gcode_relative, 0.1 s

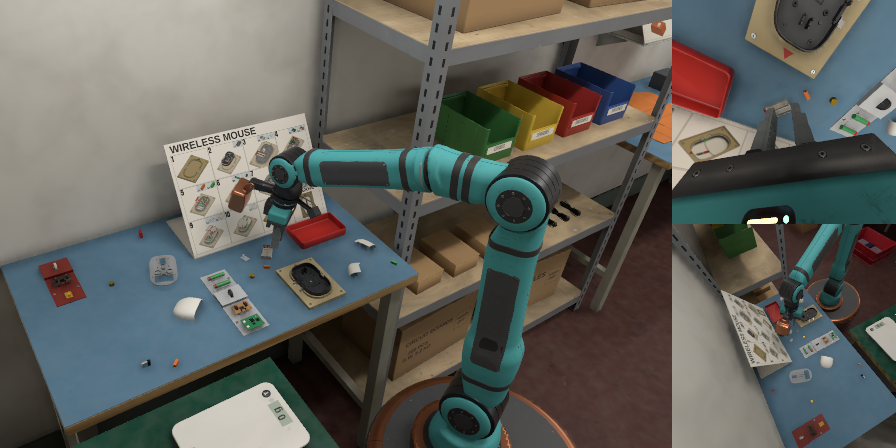R 654 -13 867, 12 4 -99, -28 96 0, 22. Camera -23 1036 1829, 36 -73 -58, -87 -49 8

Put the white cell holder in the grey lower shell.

G91 G1 X4.0 Y-0.8 Z-4.5 A0.2 B-0.2 C1.3 S12.1
